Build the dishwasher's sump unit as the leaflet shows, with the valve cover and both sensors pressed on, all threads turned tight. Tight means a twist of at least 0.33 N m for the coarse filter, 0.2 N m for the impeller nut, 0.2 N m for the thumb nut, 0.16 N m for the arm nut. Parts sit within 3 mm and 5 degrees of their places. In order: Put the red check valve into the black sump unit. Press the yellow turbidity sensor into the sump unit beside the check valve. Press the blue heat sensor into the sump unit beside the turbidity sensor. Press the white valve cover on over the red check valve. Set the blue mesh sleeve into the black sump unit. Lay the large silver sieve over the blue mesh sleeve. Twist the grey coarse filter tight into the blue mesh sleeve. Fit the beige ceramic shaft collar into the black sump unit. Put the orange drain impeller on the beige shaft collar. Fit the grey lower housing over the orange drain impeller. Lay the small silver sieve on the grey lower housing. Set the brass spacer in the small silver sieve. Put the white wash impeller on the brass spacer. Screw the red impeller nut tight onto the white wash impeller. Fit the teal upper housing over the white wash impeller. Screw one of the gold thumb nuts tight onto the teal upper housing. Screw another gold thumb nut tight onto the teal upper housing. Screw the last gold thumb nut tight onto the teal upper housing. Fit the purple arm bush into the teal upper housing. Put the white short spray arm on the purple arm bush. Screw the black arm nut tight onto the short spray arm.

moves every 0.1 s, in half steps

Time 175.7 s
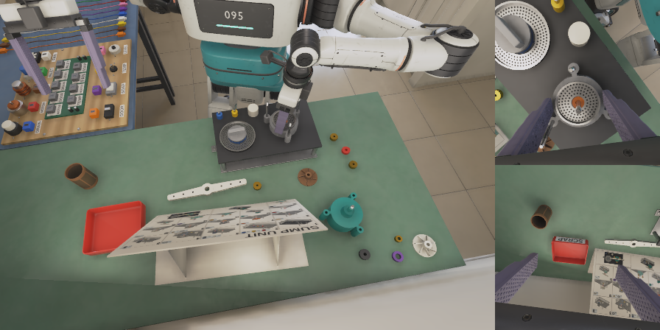C564 R398615358505588452599500511128e360591447 L523667372492600503535500594082e604602366

hold
hold
L500480500
L499456501
L500432500
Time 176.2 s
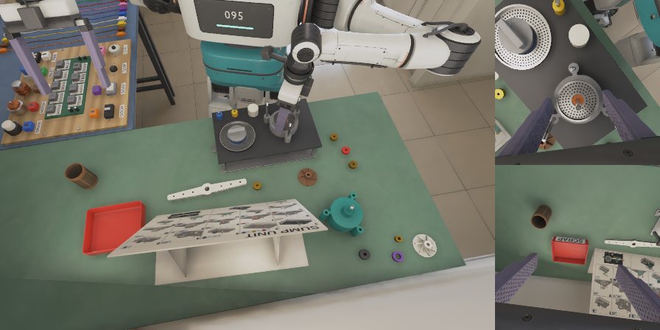C564 R398615358505588452599500512128e360591447 L523663372492600503535500594082e604600366

L503416497500500500497
L516414482500504500497
L531424466499510499500
L551460447500514497500e527500527
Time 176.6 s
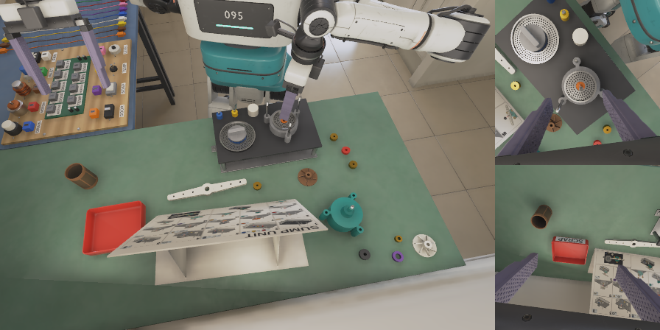C564 R398615358505588452599500512128e360591447 L527645368492600503538500592081e605595369

L564500431500518497490e532518530
L567526426500520497500
L567536428497520497496
L567540428497518497500
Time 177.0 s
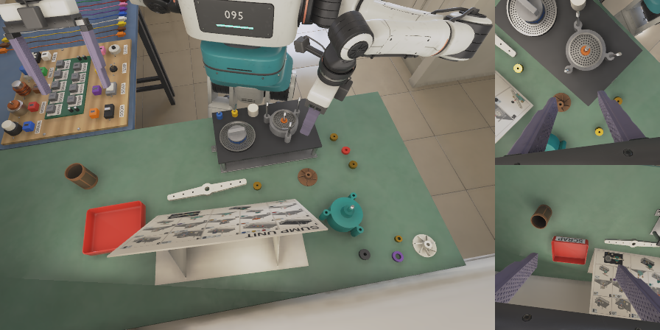C564 R398615358505588452599500512128e360591447 L541648353493600504551500586067e613601376

L567540426497518497496
L567540426497518497500
L567542428496520496496
L567542428496520496500
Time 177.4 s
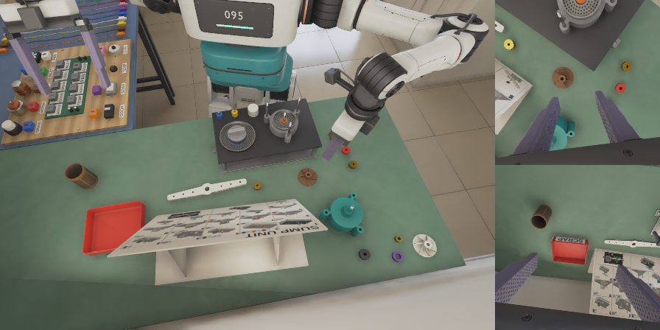C564 R398615358505588452599500512128e360591447 L555656337495600504563500578059e616606379

L566540427497518497495
L566540424497518497500
L566540427497520497496e494506491
L566540427497520497500e490502487
